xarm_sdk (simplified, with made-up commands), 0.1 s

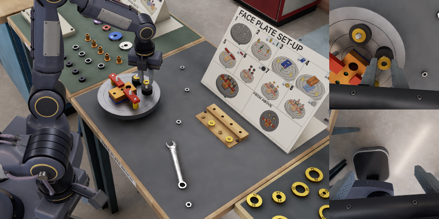R 399 -199 310, 0 0 -100, 0 -100 0, 110. L 277 478 114, 0 0 -100, 99 11 0, 24. Base. Camera 728 -518 1046, -25 66 -70, 94 35 -1
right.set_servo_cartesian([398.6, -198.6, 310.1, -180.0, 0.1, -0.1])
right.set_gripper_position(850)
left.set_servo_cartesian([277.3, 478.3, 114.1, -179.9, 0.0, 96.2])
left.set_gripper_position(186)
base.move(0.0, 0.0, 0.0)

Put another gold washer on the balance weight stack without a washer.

right.set_servo_cartesian([398.7, -198.5, 310.1, -180.0, 0.1, -0.1])
left.set_servo_cartesian([277.3, 478.4, 109.4, -180.0, 0.0, 96.1])
left.set_gripper_position(0)
